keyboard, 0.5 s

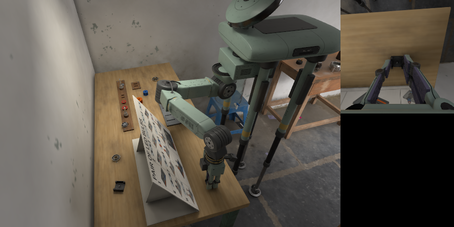R 138 751 460, 0 100 0, 20 0 -98, 31. Base. Camera 1657, -2 65 76, 100 3 0

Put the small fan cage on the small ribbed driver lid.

> a6 r17 w18 e4 x5
